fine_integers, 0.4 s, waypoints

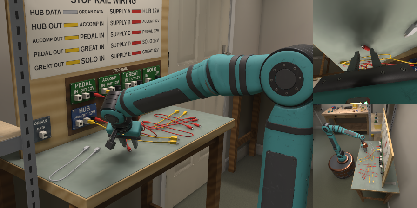R 609 -200 891, 19 -60 -78, 95 30 0, 31. Base. Camera -80 788 1374, 49 -83 -27, -86 -51 1
60857,-20035,89086,15050,20542,-5273,3063,0,0,0

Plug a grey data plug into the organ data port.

68128,-15602,93680,13846,20003,-5795,3062,-3,-2,0
